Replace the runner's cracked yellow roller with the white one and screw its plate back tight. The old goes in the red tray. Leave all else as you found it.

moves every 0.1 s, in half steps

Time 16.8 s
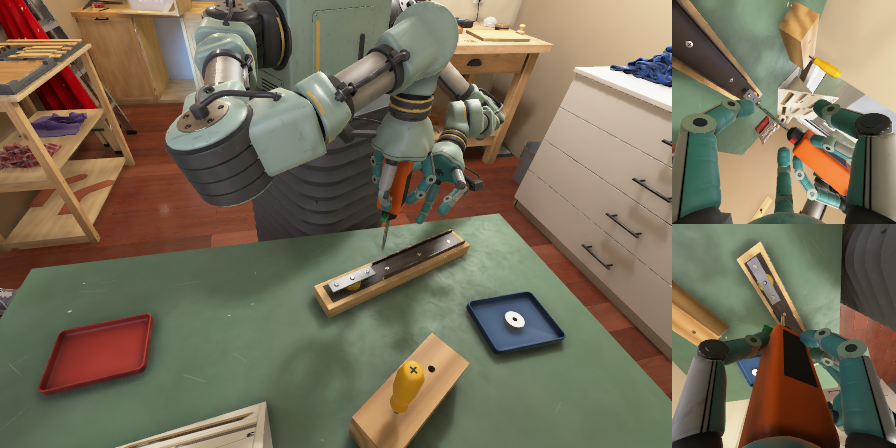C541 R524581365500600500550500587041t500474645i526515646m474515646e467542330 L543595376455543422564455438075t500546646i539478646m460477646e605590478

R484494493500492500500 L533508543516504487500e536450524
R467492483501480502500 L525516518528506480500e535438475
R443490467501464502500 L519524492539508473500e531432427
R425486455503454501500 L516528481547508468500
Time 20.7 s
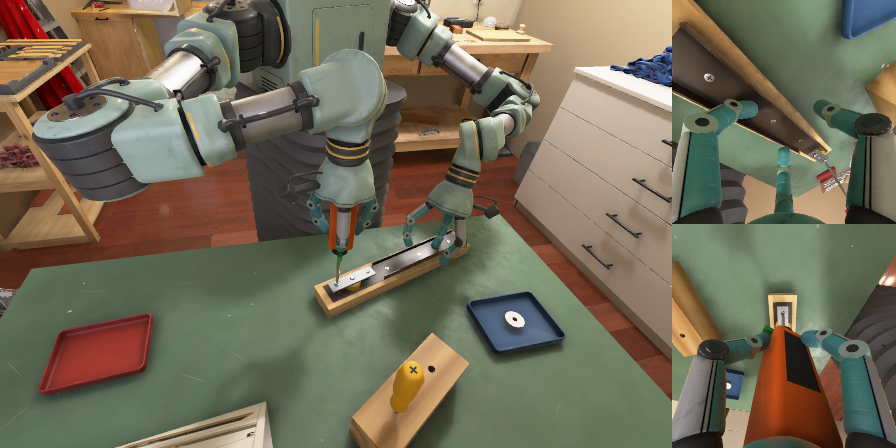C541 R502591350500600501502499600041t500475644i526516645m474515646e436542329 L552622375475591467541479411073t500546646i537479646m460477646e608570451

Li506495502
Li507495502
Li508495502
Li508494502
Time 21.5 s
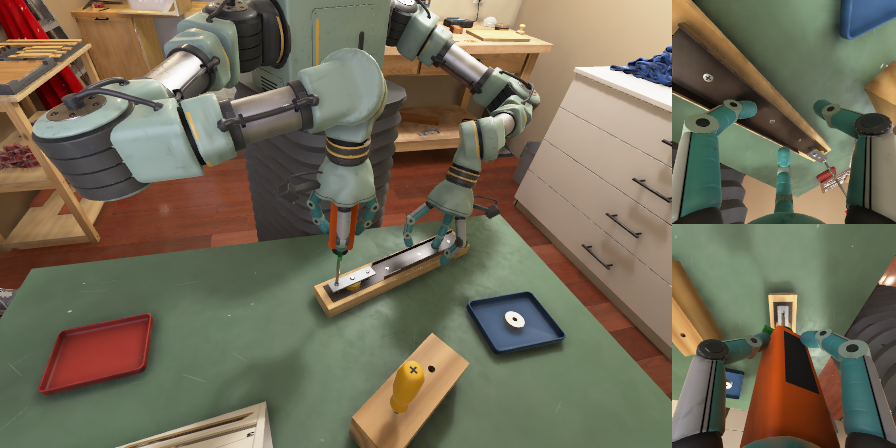C541 R502591350500600501502499600041t500475644i525515645m474514646e436542329 L552622374475591467541479411074t500546646i537478646m460477646e608570451

Li511493502
hold
Li512492502
hold
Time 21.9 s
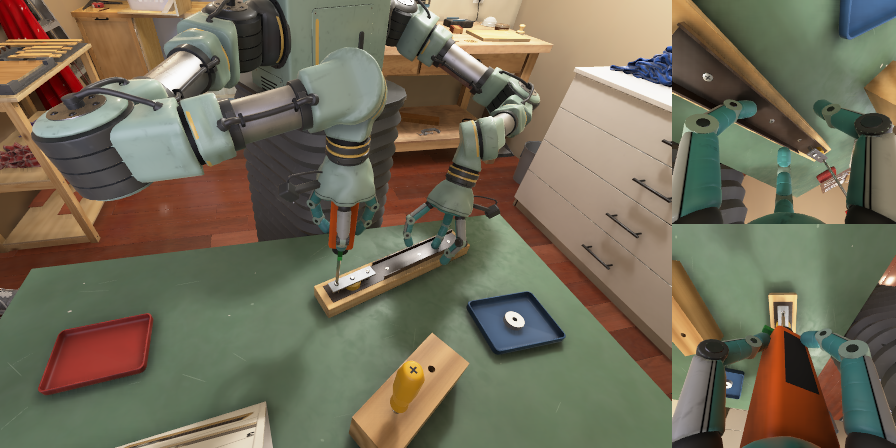C541 R502591350500600501502499600041t500475644i525515645m474514646e436542329 L552622374475591466541478411074t500546646i537478647m460477646e608570451

Li513492501
L499508503501500502500
Li514491501
hold
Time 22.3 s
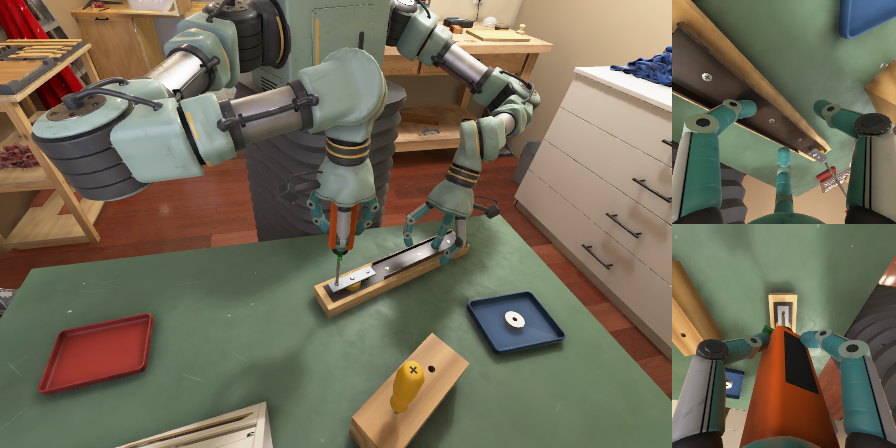C541 R502591350500600501502499600041t500475644i525515645m474514646e436542329 L552622374475591467541479411074t500546646i538478647m460477646e608570451

Li514491501
Li515491500
hold
hold
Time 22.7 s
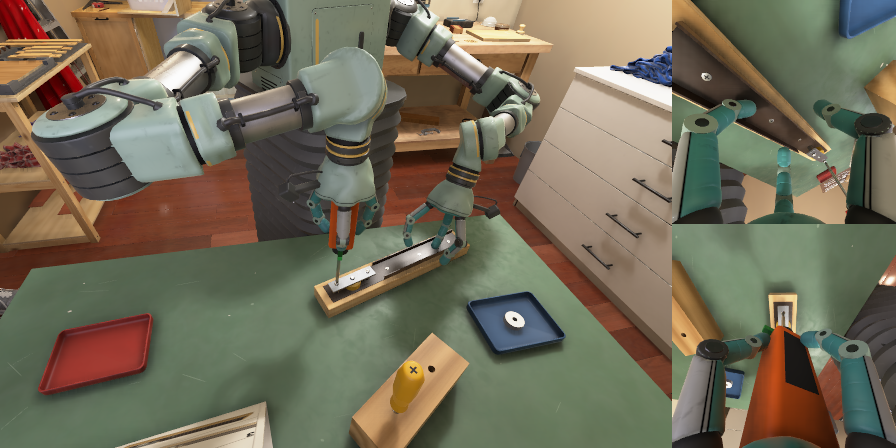C541 R502591350500600501502499600041t500475644i525516645m474514646e436542329 L552622374475591467541479411074t500546646i538478646m460477646e608570450

Li516490500
Li516490501
hold
R496518502 Li516490501
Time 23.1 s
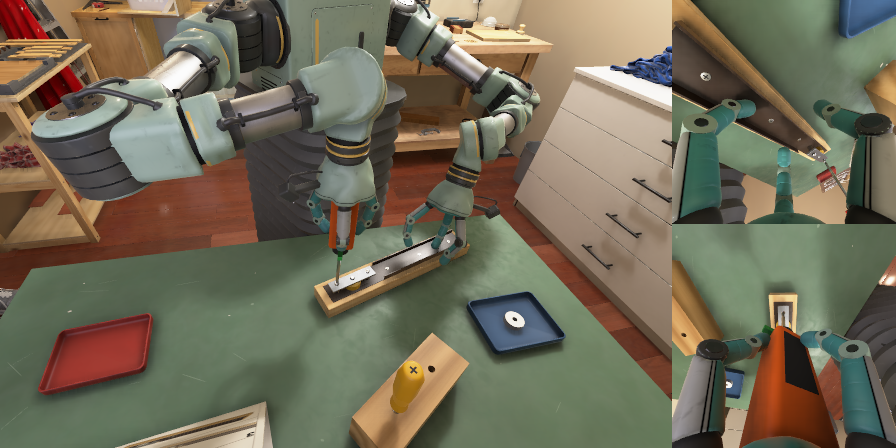C541 R502591350500600501502499600041t500475644i525515645m474514646e436542329 L552622374475591467541479411075t500546646i539478646m460477646e608570450

hold
Li517490500
R498516501
hold
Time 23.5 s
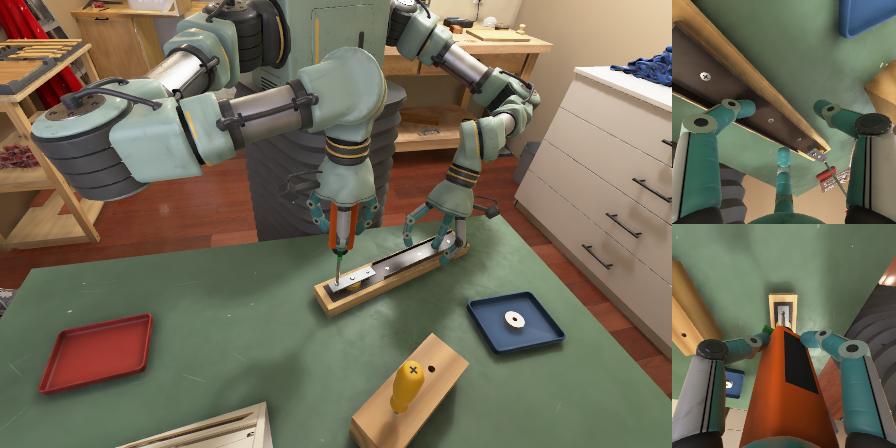C541 R502591350500600501502499600041t500475644i525515645m474514646e436542329 L552622374475591467541479411075t500546646i539478646m460477646e608570450

hold
Li517489500
R497516503 Li518489500
Li518489500
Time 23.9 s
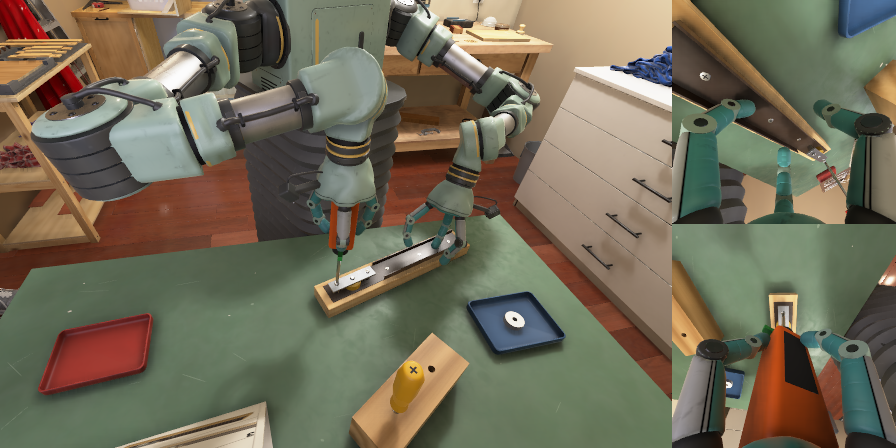C541 R502591350500600501502499600041t500475644i525515645m474514646e436542329 L552622374475591467541479411075t500546646i539477646m460477646e608570450

Li518489500
Li518489500
R498510501 Li518489501
R496502502
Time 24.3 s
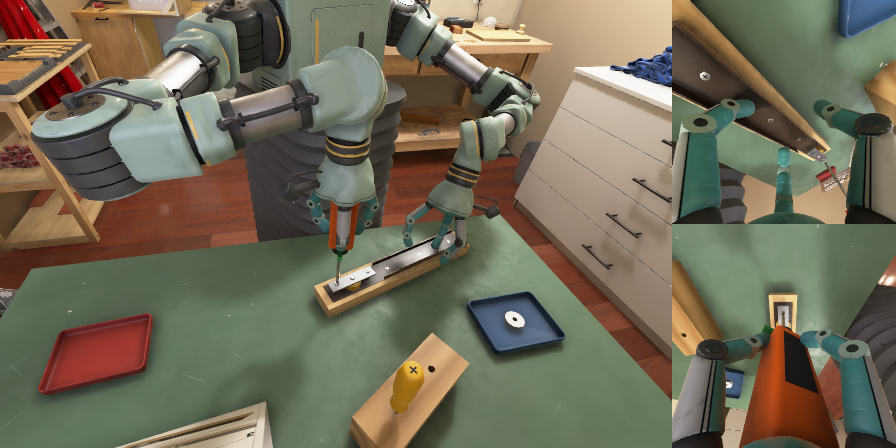C541 R502591350500600501502499600041t500474644i525515645m474514646e436542329 L552622374475591467541479411075t500546646i539477646m460477646e608570450

R497500503
R497500503
Li518490500
hold
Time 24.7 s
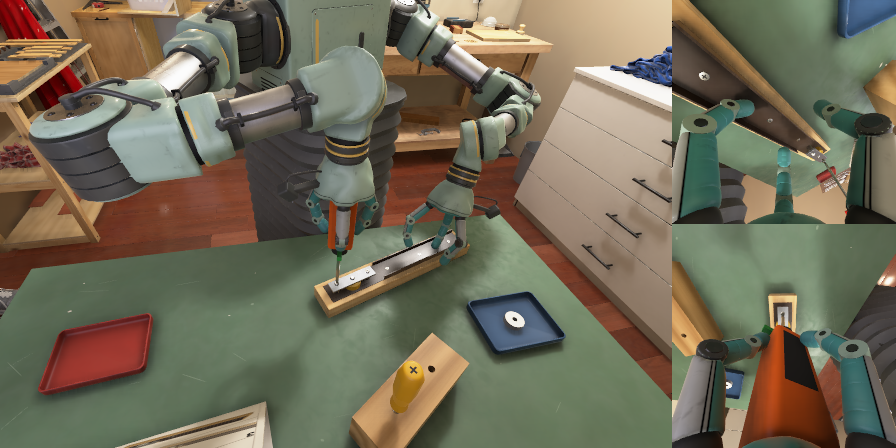C541 R502590350500600502502498600041t500474644i525515645m474514646e436542329 L552621374475591467541479411076t500546646i540476647m460477646e608570450

hold
Li518490500
hold
hold
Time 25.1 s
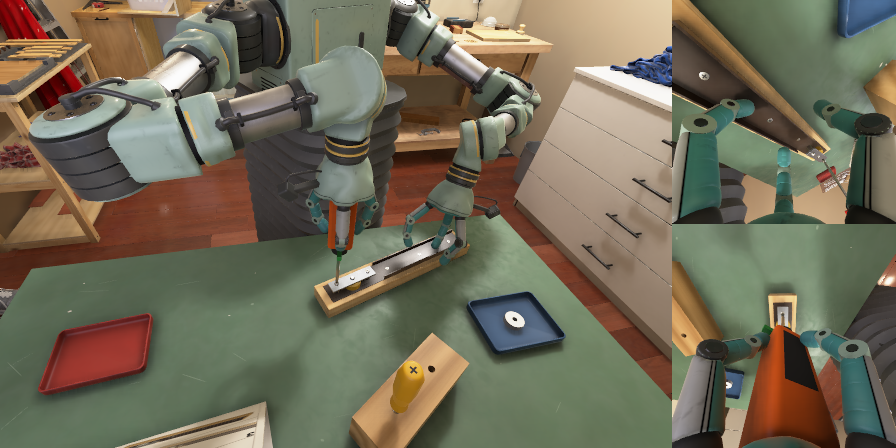C541 R502590350500600502502498600041t500474644i525515645m474514646e436542329 L552621374475591467541479411076t500546646i540477647m460477646e608570450

hold
R501512502 Li519490500
R501522502
R499524503
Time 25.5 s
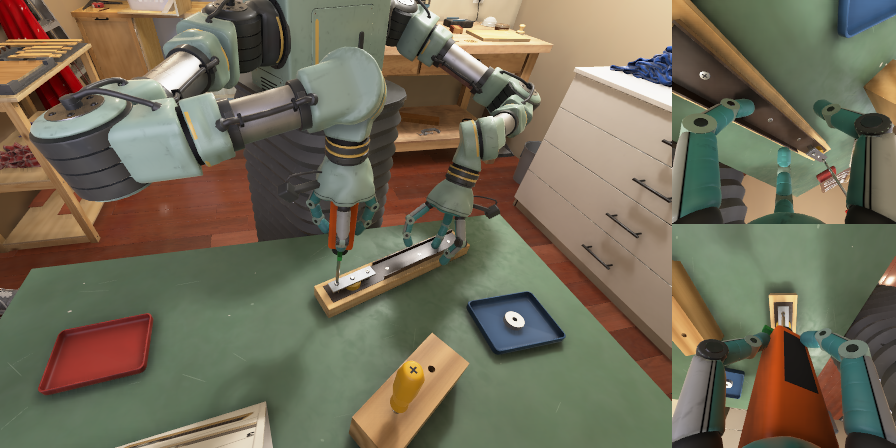C541 R502591350500600501502499600041t500474644i525515645m474514646e436542329 L552621374475591467541479411076t500546646i540477647m460477646e608570450

R499522503
R498520501
hold
R498518501 Li518489500
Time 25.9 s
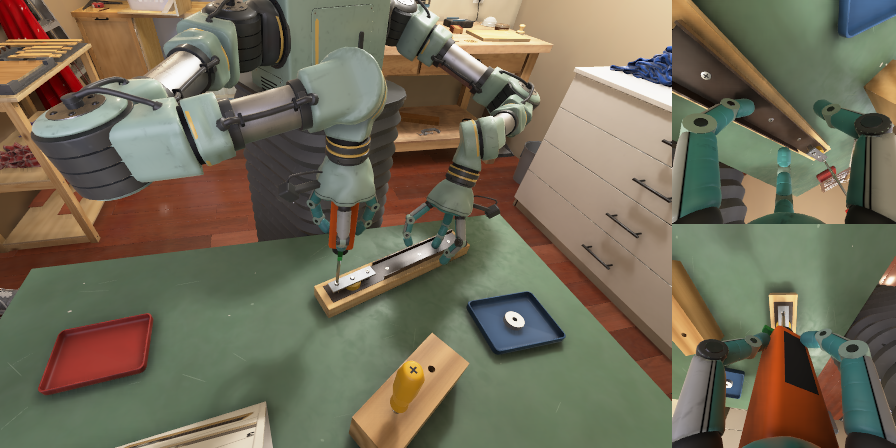C541 R502591350500600501502499600041t500475644i525515645m474514646e436542329 L552621374475591467541479411076t500546646i540477647m460477646e608570450

hold
hold
R496508502 Li518490500
R496500502
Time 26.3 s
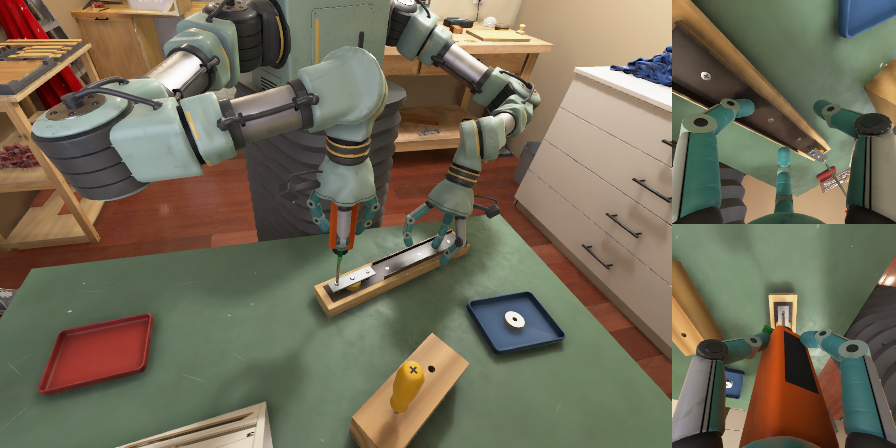C541 R502591350500600501502499600041t500474644i525515645m474514646e436542329 L552621374475591467541479411076t500546646i540477647m460477646e608570450

R496500502
R499500503
hold
hold
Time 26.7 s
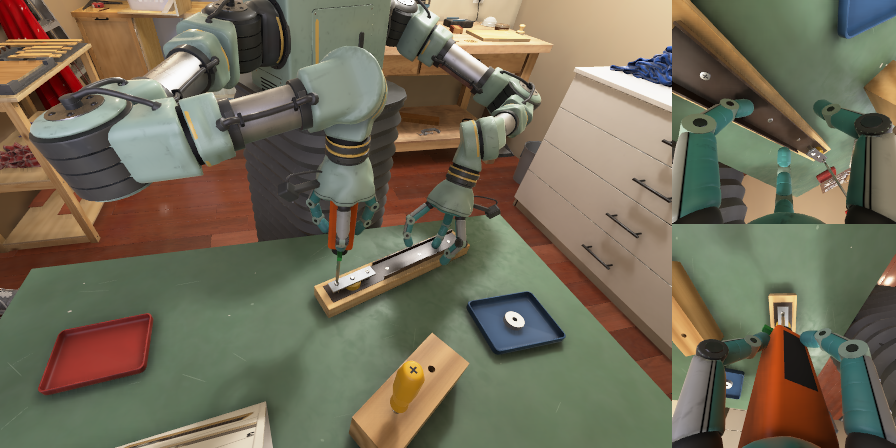C541 R502590350500600502502498600041t500474644i525515645m474514646e436542329 L552621374475591467541479411076t500546646i540476647m460477646e608569450

hold
hold
Li517491500
hold
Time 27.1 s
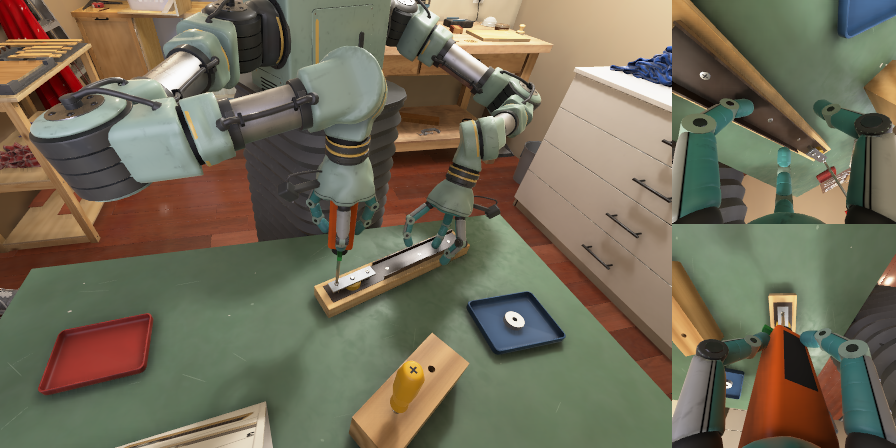C541 R502590350500600502502498600041t500474644i525515645m474514646e436542329 L552621374475591467541479411076t500546646i540476647m460477646e608569450

hold
R501500502
R501488502 Li517492500
R502476504
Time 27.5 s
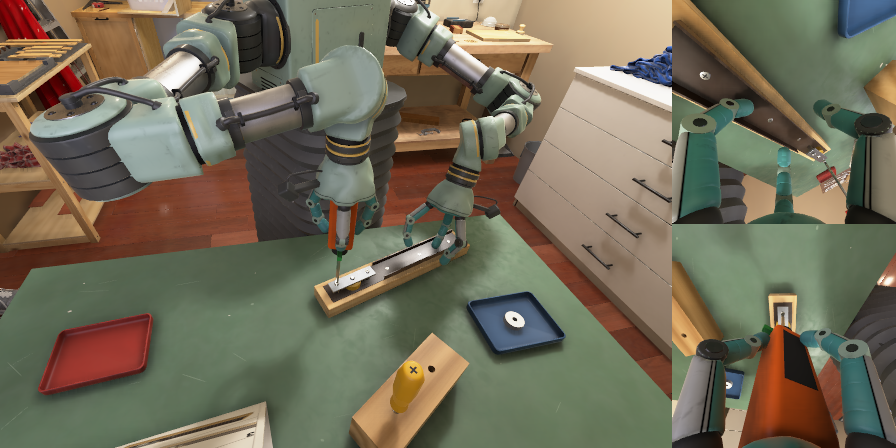C541 R502590350499600502502498600041t500474645i525515645m474514646e436541329 L552621374475591467541479411076t500546646i540476647m460477646e608569450

R515464511499500498500
R532460521500500496500
R556468536
R573484546 Li516492500
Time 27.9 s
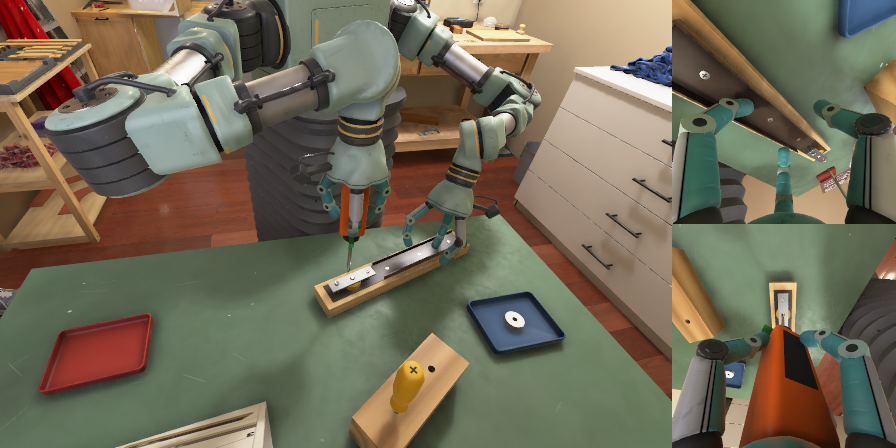C541 R508584354501600502502498600041t500474645i525515645m474514646e441539328 L552621374475591467541479411076t500546646i541476647m460477646e608569450

R569502541
R549514530
R524516516 Li516492501
R511512511 Li516493501
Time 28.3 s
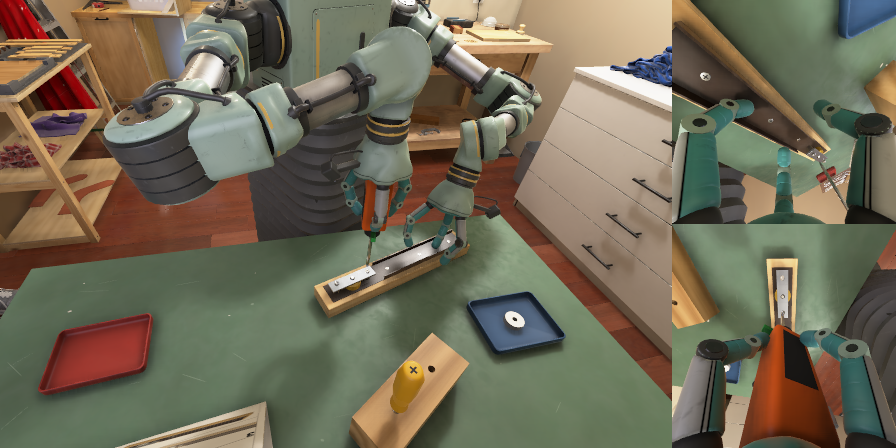C541 R516587358501600502502498600041t500474645i525515645m474514646e453541328 L552621374475591467541479411076t500546646i540476646m460477646e608569450

R507504506
R506502504
hold
hold
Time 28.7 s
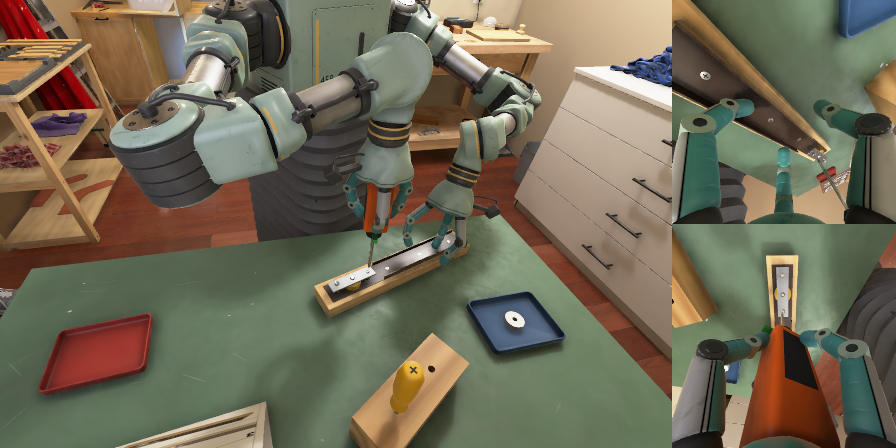C541 R517588359501600502502498600041t500474645i525515645m474514646e454542328 L552621374475591467541479411076t500546646i540477646m460477646e608569450

Ri467483481m532481481
hold
hold
hold
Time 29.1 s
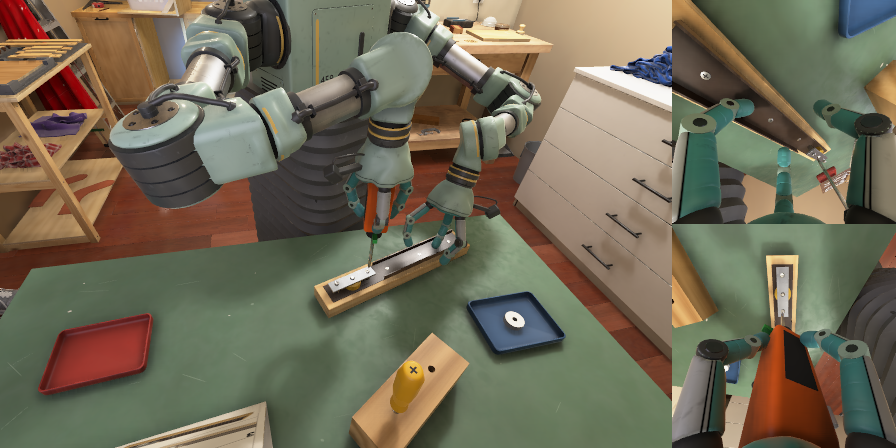C541 R517588359501600502502498600041t500474645i525515645m473513646e454542328 L552621374475591467541479411076t500546646i540477646m460477646e608569450

hold
R499504503
R498512501501500502500
R498520501 Li515493501
R499520503
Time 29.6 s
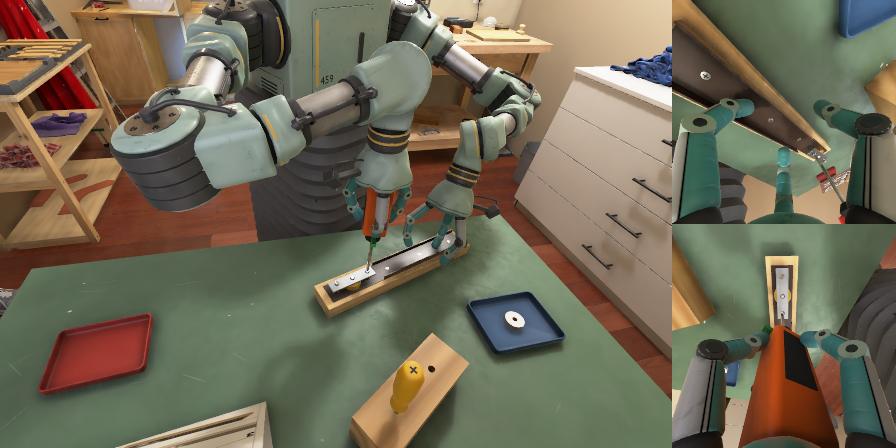C541 R517591359501600503502497600041t500474645i525515645m473513646e454543328 L552621374475591467541479411076t500546646i540477646m460477646e608569450

R500518504
R499518503
Ri469481481m533483481
R498518501
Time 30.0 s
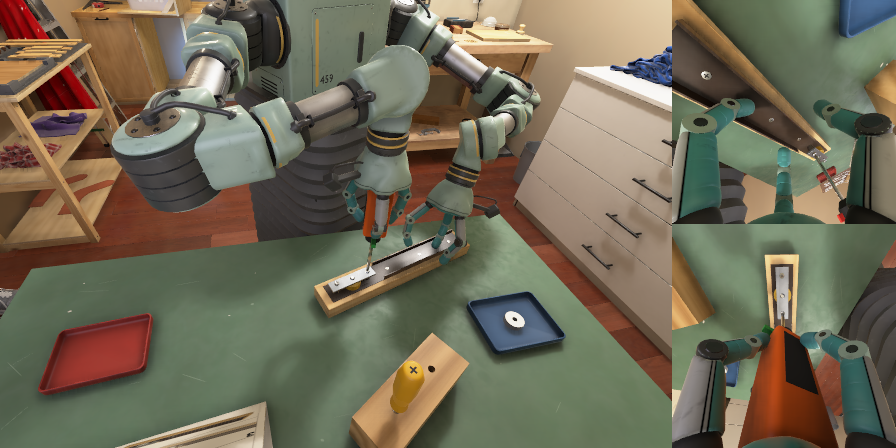C541 R517591359501600502502498600041t500474644i524516645m473513646e454544328 L552621374475591467541479411076t500546646i540478646m460477646e608570450

hold
hold
hold
hold
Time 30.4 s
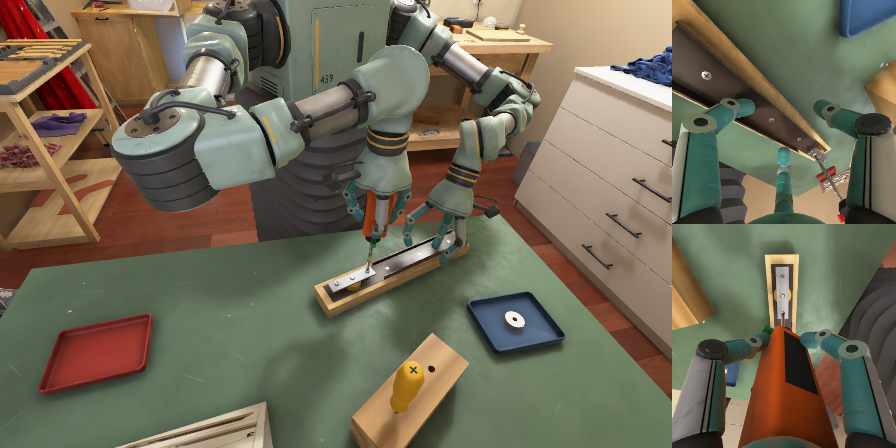C541 R517591359502600502502498600041t500474644i524516645m473514646e454544328 L552621374475591467541479411076t500546646i540478646m460477646e608570450

Li515492501
hold
Li515491501
hold
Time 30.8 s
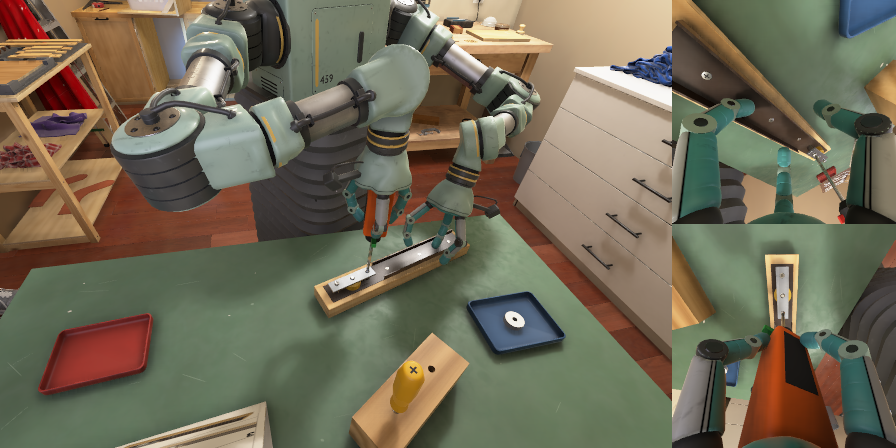C541 R517591359502600502502498600041t500474644i524516645m473514646e454544328 L552621374475591467541479411076t500546646i540477646m460477646e608570450

hold
hold
hold
hold
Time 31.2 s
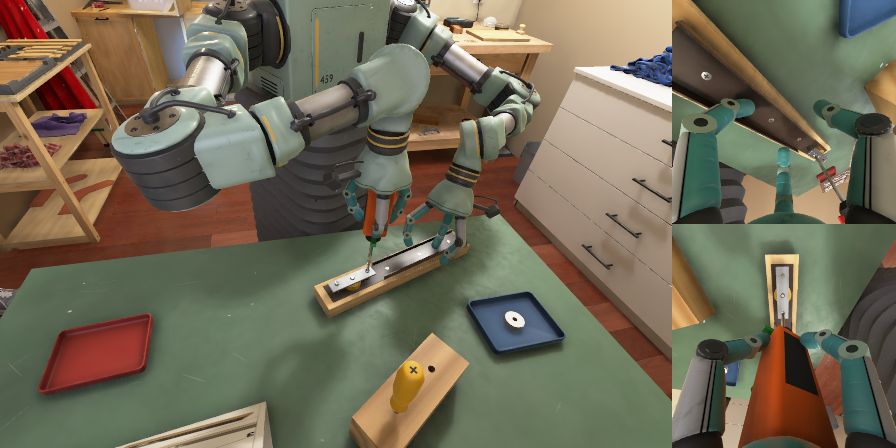C541 R517591359502600502502498600041t500474644i524516645m473514646e454544328 L552621374475591467541479411076t500546646i540477647m460477646e608570450

hold
hold
hold
hold
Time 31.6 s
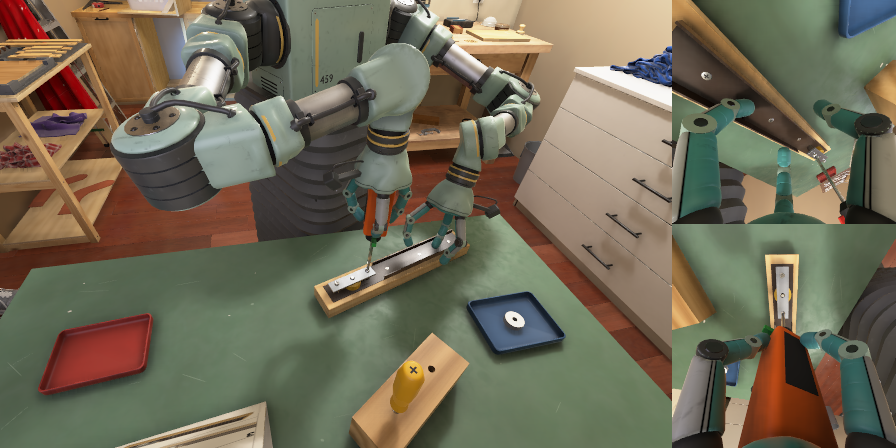C541 R517591359502600502502498600041t500475644i524516645m473514646e454544328 L552621374475591467541479411076t500546646i540477647m460477646e608570450

hold
hold
hold
hold
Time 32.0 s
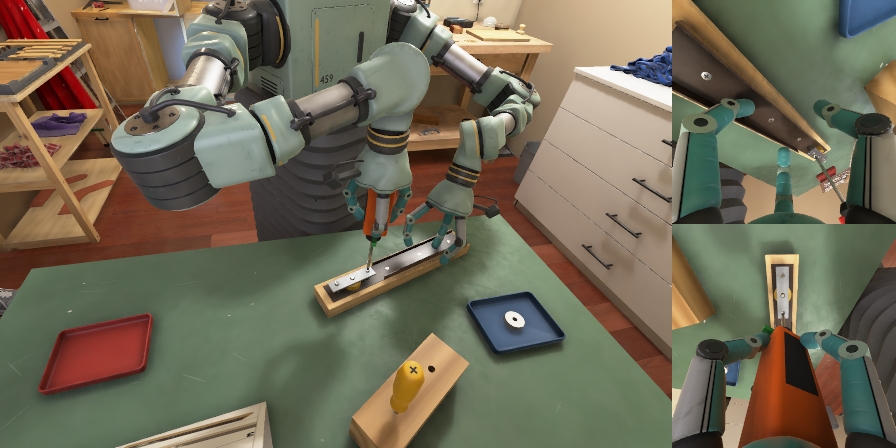C541 R517591359502600502502498600041t500475644i524516645m473514646e454544328 L552621374475591467541479411076t500546646i540477647m460477646e608570450

R498522501
hold
Li516491501
hold
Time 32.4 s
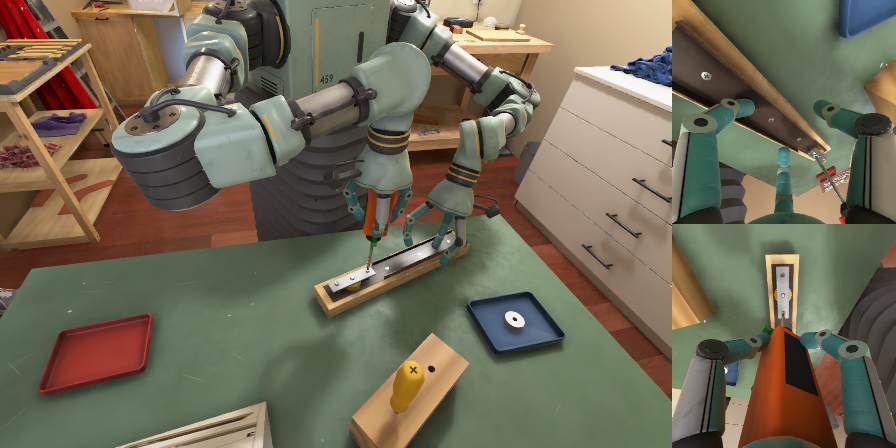C541 R517591359501600502502498600041t500475644i524516645m473514646e454544328 L552621374475591467541479411076t500546646i540477647m460477646e608570450

R497520503
hold
hold
R498518501
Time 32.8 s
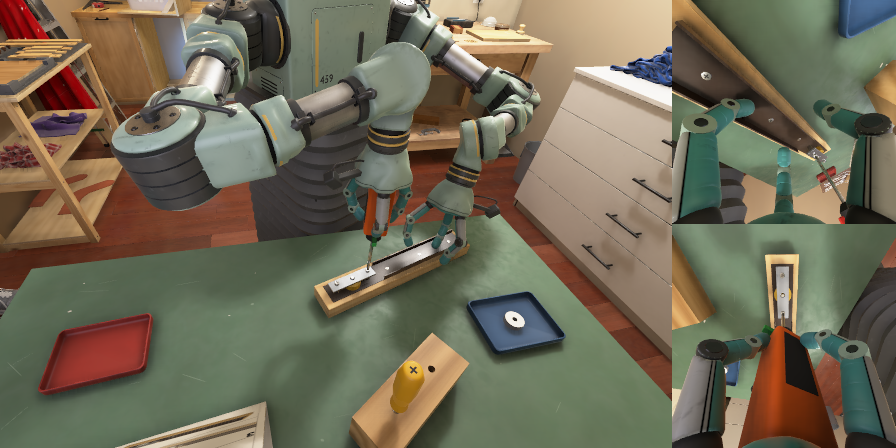C541 R517591359501600502502498600041t500475644i524516645m473514646e454544328 L552621374475591467541479411076t500546646i540477647m460477646e608570450

hold
hold
hold
R497510503
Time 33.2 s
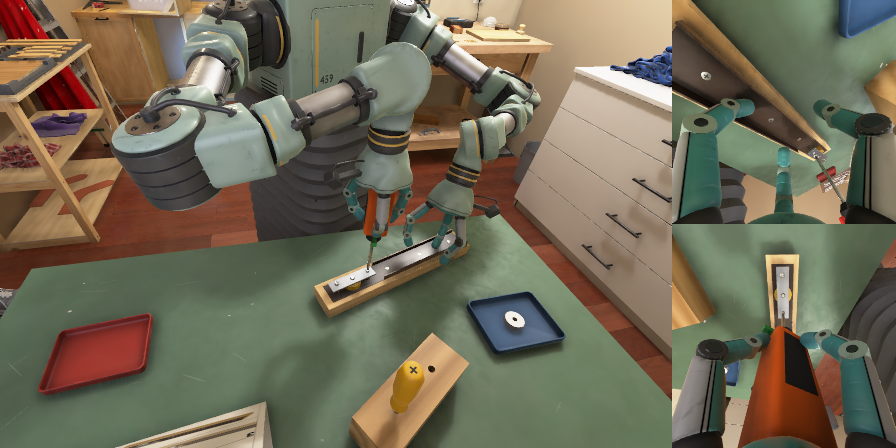C541 R517591359501600502502498600041t500475644i524516645m473514646e454544328 L552621374475591467541479411076t500546646i540477647m460477646e608570450

R497502503
R499500503
hold
hold
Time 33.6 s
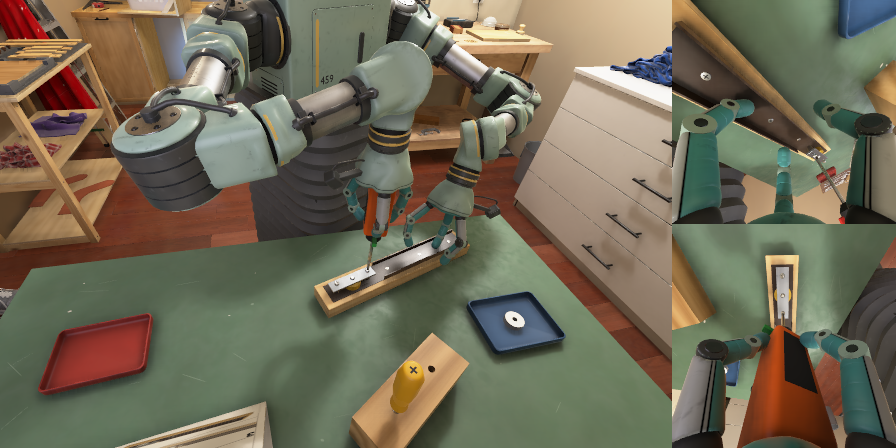C541 R517590359501600502502497600041t500474644i524515645m473514646e454543328 L552621374475591467541479411076t500546646i540476647m460477646e608569450

hold
hold
hold
hold
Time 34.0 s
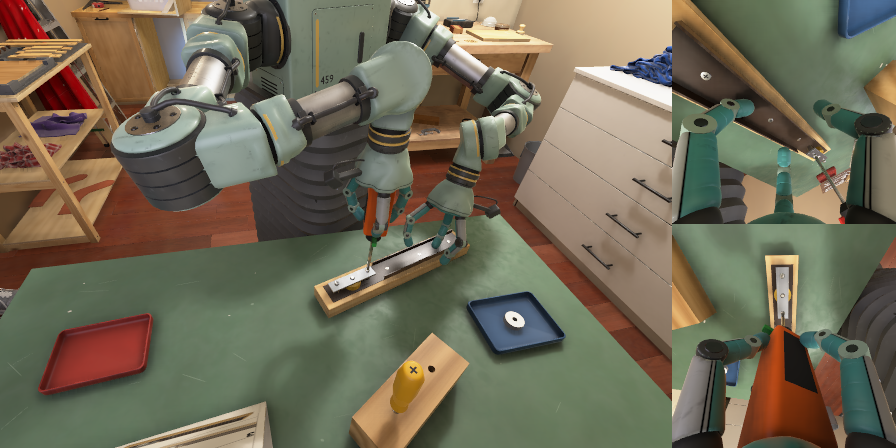C541 R517590359501600502502498600041t500474644i524515645m473514646e454543328 L552621374475591467541479411076t500546646i540477647m460477646e608569450

hold
R501502502
R503498501
R503488501
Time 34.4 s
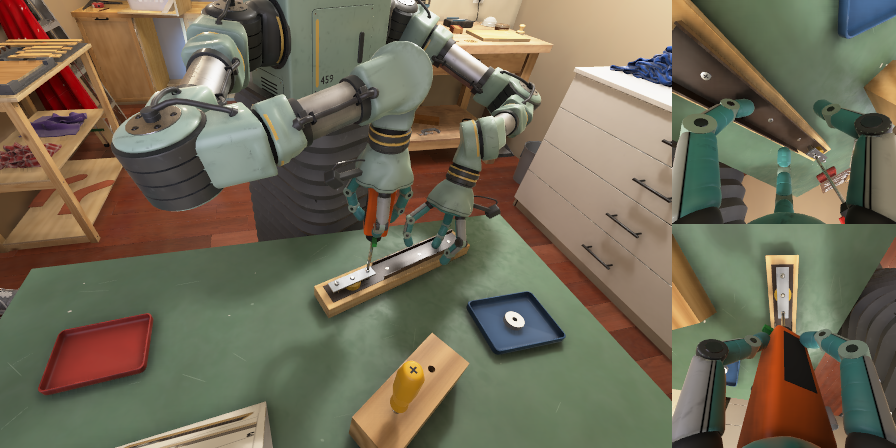C541 R517590358501600502502497600041t500474644i524515645m473513646e454543328 L552621374475591467541479411076t500546646i540477647m460477646e608569450

R501478502
R501466502
R501462502
R501470502 Li515492500
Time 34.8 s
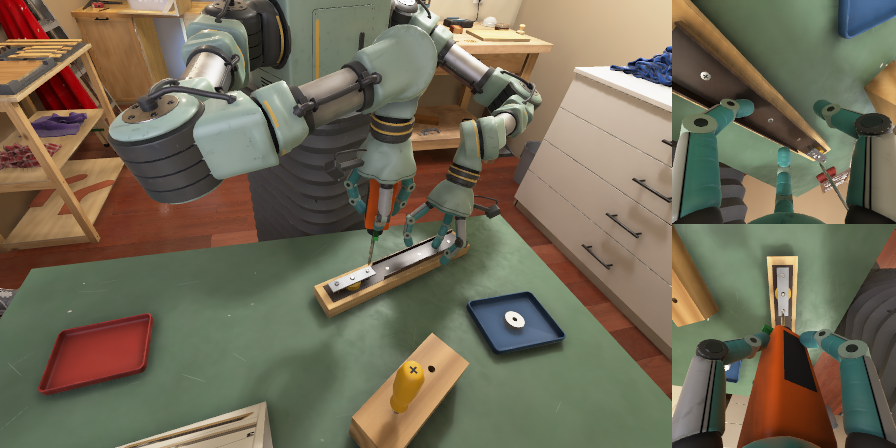C541 R517585358501600502502498600041t500474645i524515645m473513646e455540328 L552621374475591467541479411076t500546646i540476647m460477646e608569450

hold
Li515493500
hold
hold
R505478491500494500500 L500488504
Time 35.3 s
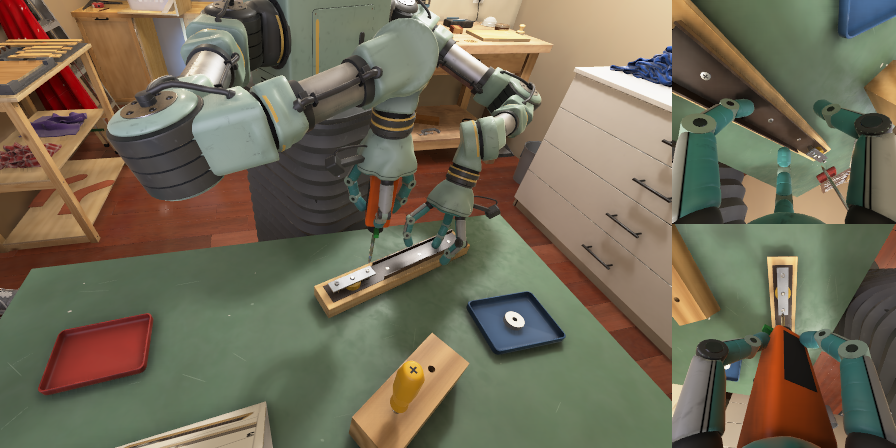C541 R517585358501600503502497600041t500474645i524515645m473513646e455539328 L552621374475591467541479411076t500546646i540477646m460477646e608569450

R511460474500486500500 L500464504t500496498i504498499m504502498
R525452440500472500500 L499436503t500491493i491505491m510506489
R534460413500458500500i468482482m533482481 L499420503t500488489i491505500m512507487
R542468390499448498500 L499420503t500488488i489506494m510506489
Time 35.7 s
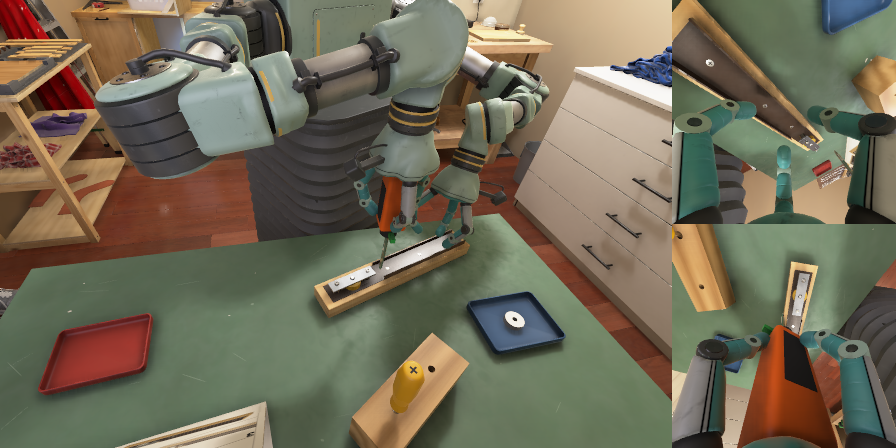C541 R522578347500600503483497598041t500474645i524515645m473513646e455533328 L552611374474591467541479411058t500535638i538479643m471484636e610565449

R544472380499444498500 L499434503i488507491m503502495
R547474377499444498500 L499458503t500496497m502501499
R547474377499444498500 Lt500499502i498501500m502501498
R548476379497444497500 Lt500498503i493503500m510506495
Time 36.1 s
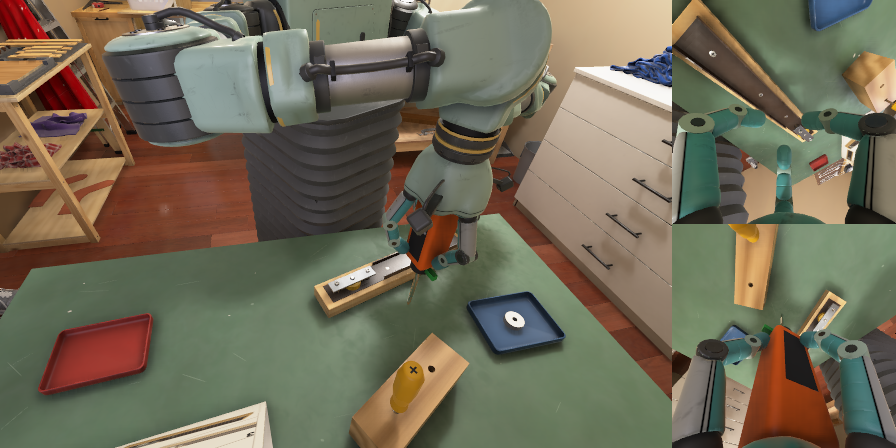C541 R530574324500600504451496587041t500474645i524515645m473513646e460524329 L552604374474591467541479411045t500529634i528484637m475486632e611559448

R544482387497446497500 L499498503t500504502i498501498m501500500
R536510408497454499500 Lt500500498i500500495
R527536433497466499500 Li502499496
R515550463497480499500 Li501500499
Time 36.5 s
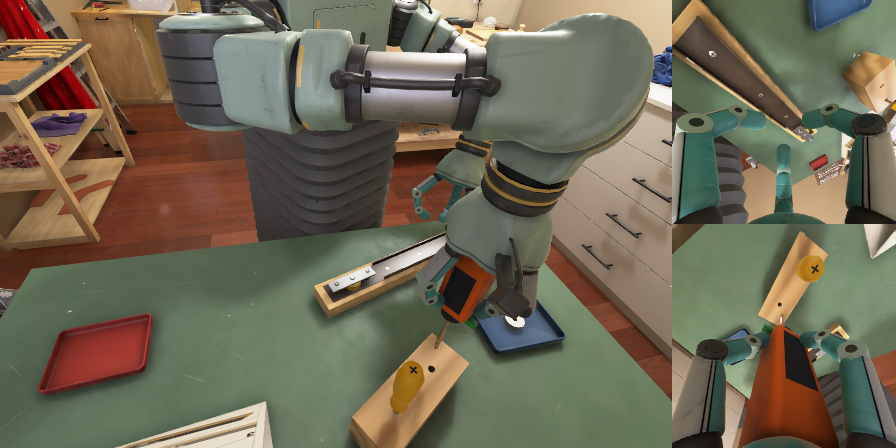C541 R537577308499600504430497571041t500474645i524515646m473513646e470521331 L552605374474591467541479411043t500530633i526485633m476486633e611559448

R507542486 Lt500499499
R500528500
R500516504
R500506504
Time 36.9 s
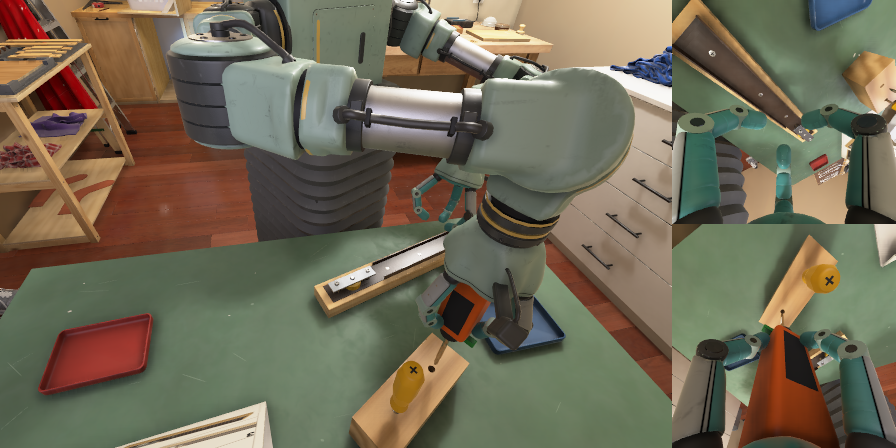C541 R537583307500600503428498569041t500474645i524515646m473513646e471525331 L552604374474591467541479411042t500529633i526486633m475485633e611559448

R500502504
hold
hold
R499496503
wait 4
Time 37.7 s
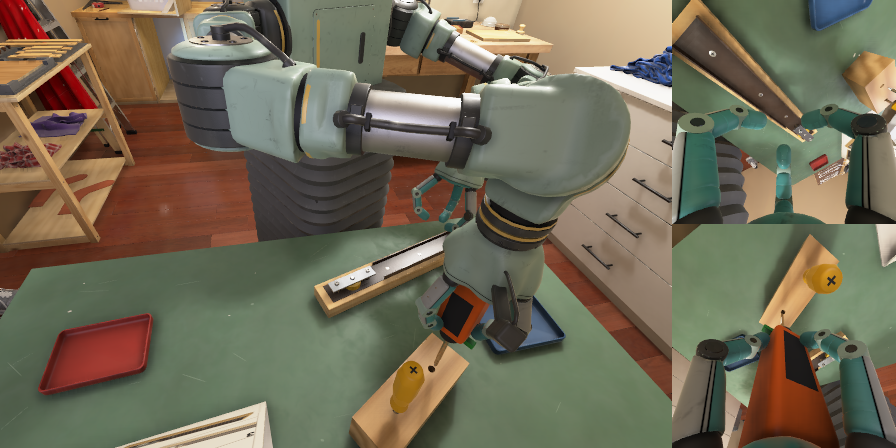C541 R537583307500600503428498569041t500474645i524515646m473513646e471526330 L552605374474591467541479411042t500529633i525486633m475485633e611560448

R500512504499500503500
R502528504500500504500
R500548504
R499554503
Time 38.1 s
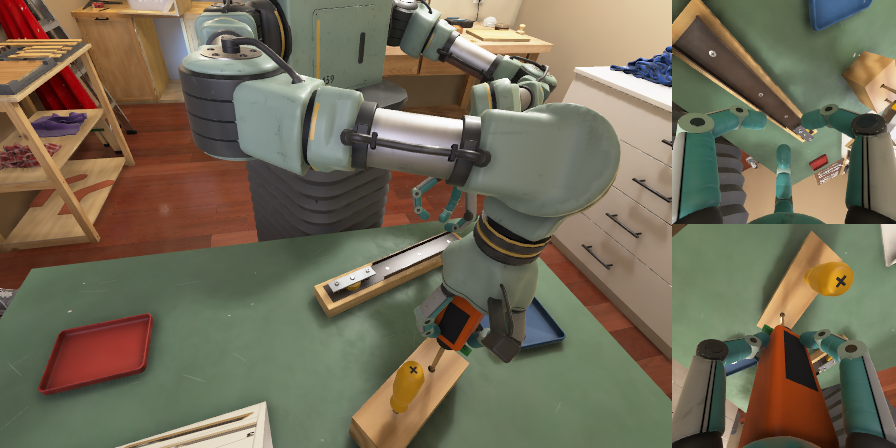C541 R537590307498600503428497569041t500474645i524515646m473513646e472529331 L552605374474591467541479411042t500529633i525486633m475485633e611560448

R497560503
R499558503
R499548503e508542503
R499534503
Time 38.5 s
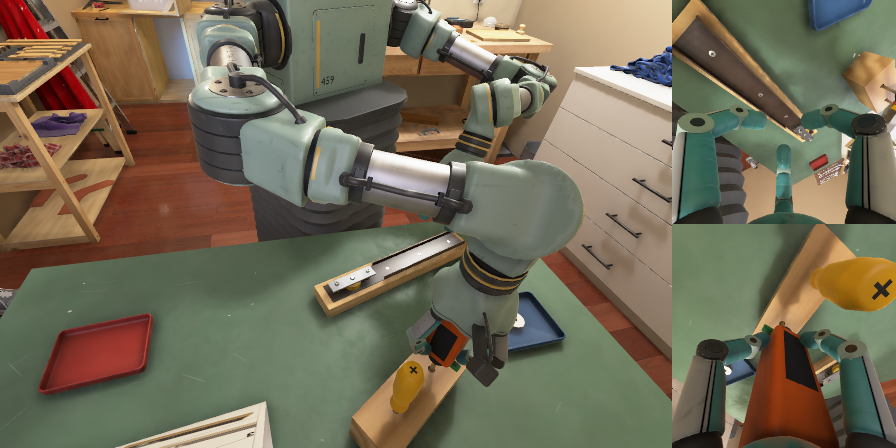C541 R537600307498600503428497569041t500474645i524515646m473513646e472535330 L552605374474591467541479411042t500529633i525486633m475485633e611560448

R499518503
R499506503t500518493i475486487m526486488
Rt500506498i491495497m509495497
Rt500499500i501500500m499500500 L499498503
